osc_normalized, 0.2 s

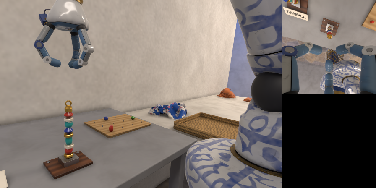R 371 389 257, 0 1 -100, -4 -100 -1, 34, tips 0 -25 132, 22 12 132, -21 13 133. Base. Camera -72 486 272, 80 -58 -16, -57 -82 7

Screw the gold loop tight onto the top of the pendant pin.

done
